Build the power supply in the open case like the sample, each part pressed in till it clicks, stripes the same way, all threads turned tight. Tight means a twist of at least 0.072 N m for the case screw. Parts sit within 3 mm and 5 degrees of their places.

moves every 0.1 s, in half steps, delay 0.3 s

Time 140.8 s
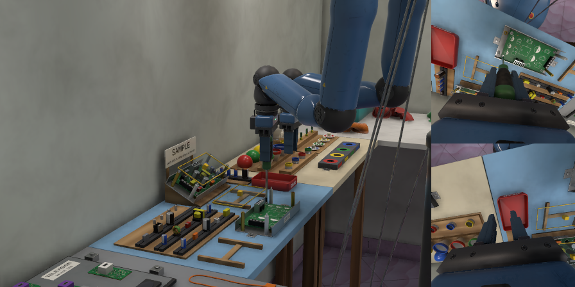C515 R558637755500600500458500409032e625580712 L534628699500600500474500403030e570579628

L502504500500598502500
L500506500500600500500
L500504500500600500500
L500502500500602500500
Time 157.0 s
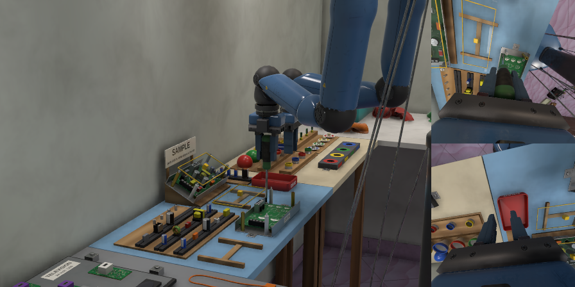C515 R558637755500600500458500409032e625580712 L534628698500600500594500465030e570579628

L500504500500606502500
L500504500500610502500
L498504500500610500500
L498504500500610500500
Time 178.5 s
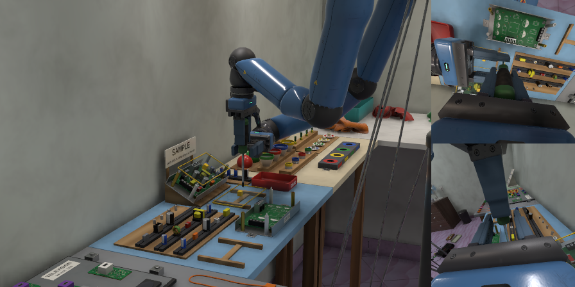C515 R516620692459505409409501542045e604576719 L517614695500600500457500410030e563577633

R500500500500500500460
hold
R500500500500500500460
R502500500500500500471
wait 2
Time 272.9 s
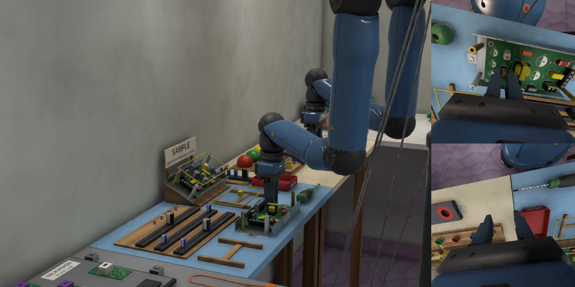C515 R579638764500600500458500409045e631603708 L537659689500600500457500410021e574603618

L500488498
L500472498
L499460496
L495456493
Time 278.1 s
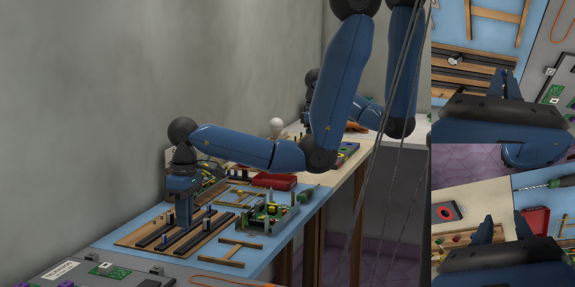C515 R579638764500600500458500409045e631603708 L479646621500600500456500410011e558601616

L567500582
L567500582502498500500
L565502584
L565502584
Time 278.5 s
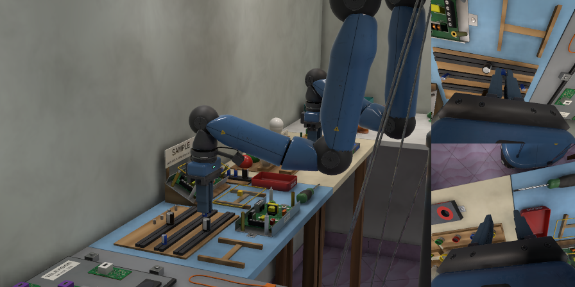C515 R579638764500600500458500409045e631603708 L492644638500600499456499410011e567602618

L567500584
L567500584
L565502584
L565502584
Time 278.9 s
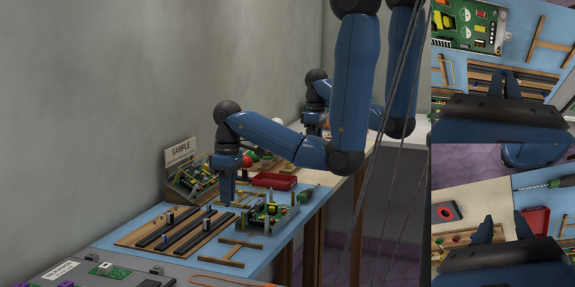C515 R579638764500600500458500409045e631603708 L507644656500600499457499410011e574603617

L565500584
L565500584
L565502582
L560508577
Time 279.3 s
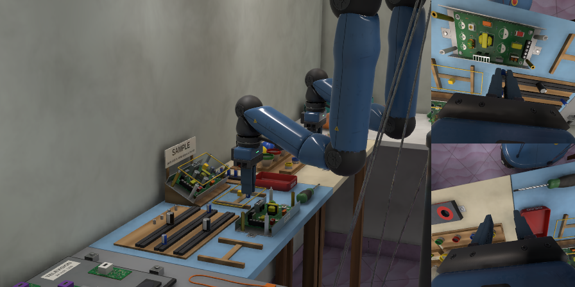C515 R579638764500600500458500409045e631603708 L522644675499600499457499410011e574603617

L545530559
L529552538
L513550518
L503534506
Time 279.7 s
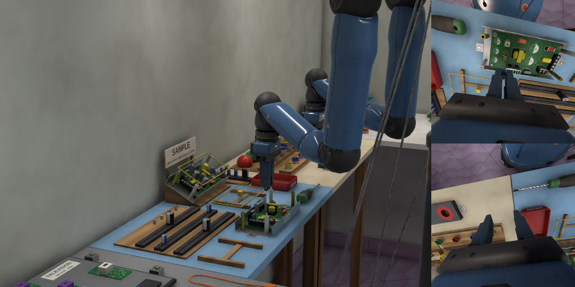C515 R579638764500600500458500409045e631603708 L535646692499600500457499410011e572603622

L500516500
L500504498500498500500
L500500500
hold
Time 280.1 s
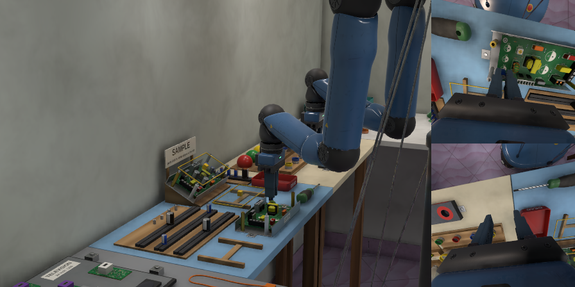C515 R579638764500600500458500409045e631603708 L538655695500600500457500410011e572602624

hold
hold
hold
hold
hold
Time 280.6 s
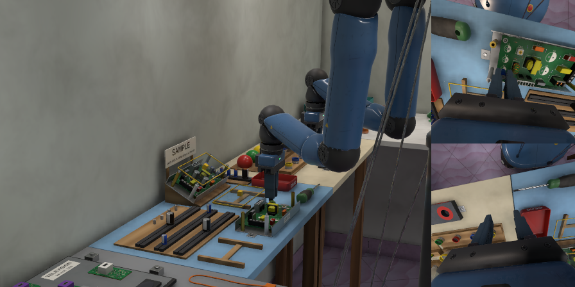C515 R579638764500600500458500409045e631603708 L538655695500600500458500409011e572602624

L500508500
L500516500
L500514498
L500510498
L500508498
hold
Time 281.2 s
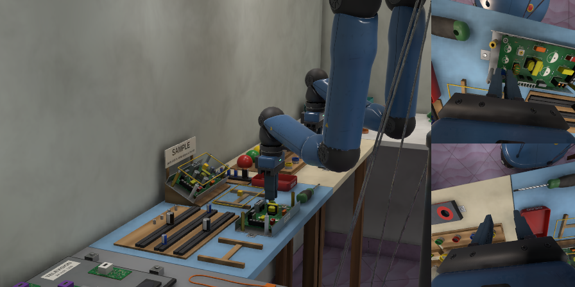C515 R579638764500600500458500409045e631603708 L538657695500600500458500409011e572602624

hold
L500510500
L500514500
L500516500
L500516500
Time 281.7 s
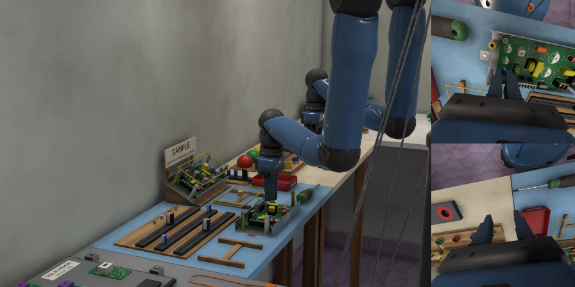C515 R579638764500600500458500409045e631603708 L538658695500600500458500409011e572602623

L500516500
hold
hold
L500512500
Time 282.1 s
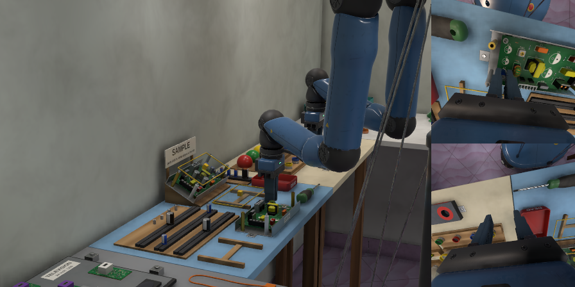C515 R579638764500600500458500409045e631603708 L538658695500600500458500409011e572602624

L500508500
L500504500
L500502500500500500510
L500500500500500500504
hold
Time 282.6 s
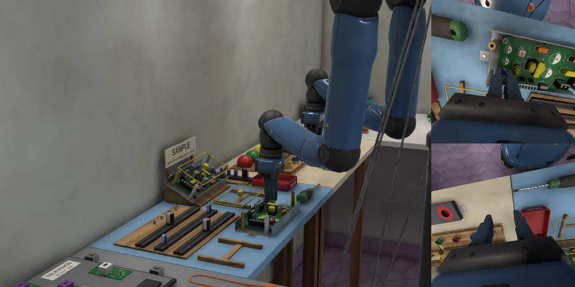C515 R579638764500600500458500409045e631603708 L538658695500600500458500409011e572602624

hold
hold
hold
hold
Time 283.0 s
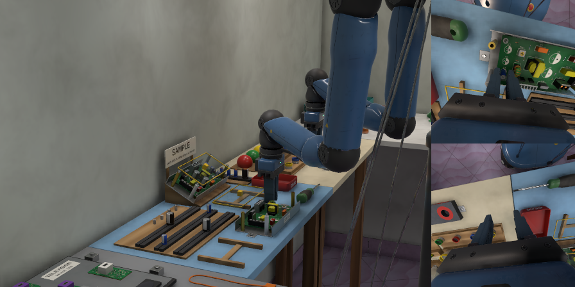C515 R579638764500600500458500409045e631603708 L537658695500600500458500409020e572602623

hold
L500488500
L500474500
L498462498
L493458493
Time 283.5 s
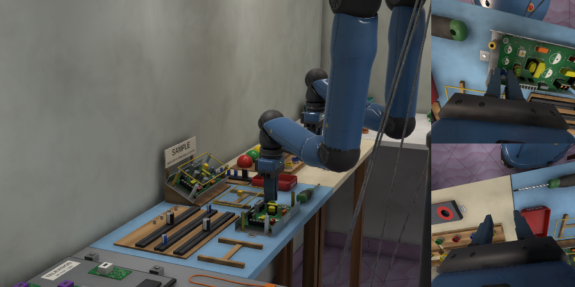C515 R579638764500600500458500409045e631603708 L538658695500600500458500409015e572602623

L482468481
L468484467500500500512
L451494452
L437498440
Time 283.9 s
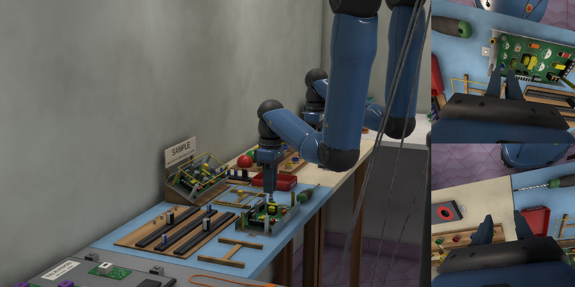C515 R579638764500600500458500409045e631603708 L536650694500600500458500409015e572602624

L430500433
L427500429498502500500
L425498428
L425498428
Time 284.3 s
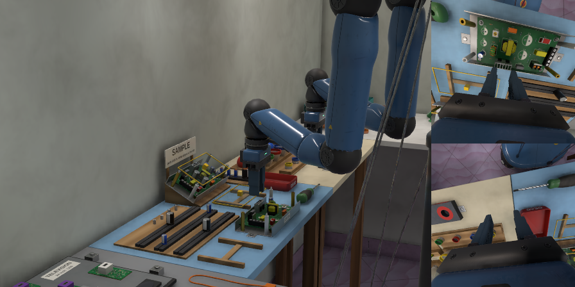C515 R579638764500600500458500409045e631603708 L524649683500600501458501409027e572603620

L425498428
L425498428
L425500428
L423500428
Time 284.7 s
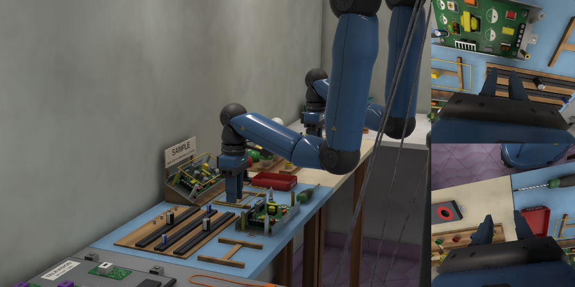C515 R579638764500600500458500409045e631603708 L508648667501600500457500410027e571603619

L423498428
L423498428
L423498428
L425498428
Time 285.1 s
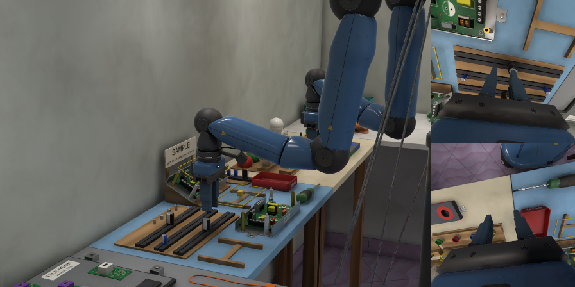C515 R579638764500600500458500409045e631603708 L491648650500600500457500410027e565602620

L430498433500502500500
L437500440
L451506454
L468514469
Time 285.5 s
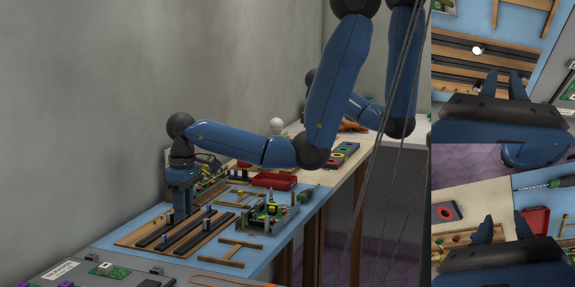C515 R579638764500600500458500409045e631603708 L475648634501600500457500410027e554600620

L483522485
L493524495
L500514498
L500504500
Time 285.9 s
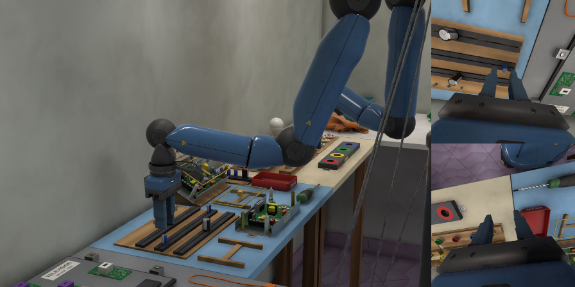C515 R579638764500600500458500409045e631603708 L465650625501600500456501410027e545597618

hold
hold
hold
L502508500
